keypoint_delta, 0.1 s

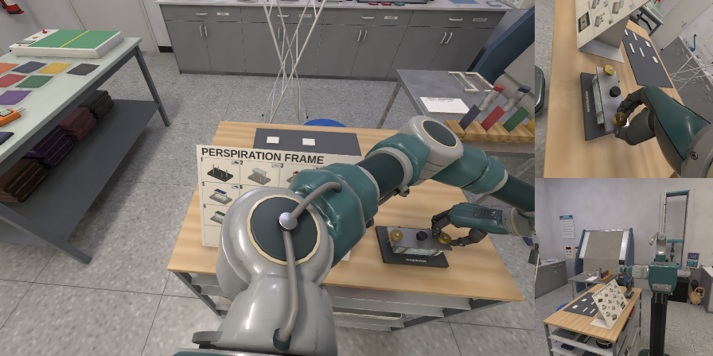R 474 563 263, 0 100 0, -73 0 68, 23, tips 15 26 125, 24 65 126, 6 64 125, -10 41 66, -21 40 60. Base. Head -86 50. Camera 639, 0 77 64, 100 0 0

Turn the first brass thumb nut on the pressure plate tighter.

R500501500488500512514501488t503533486i497483493m499485493r500500497l500500497 B500500500 E501500
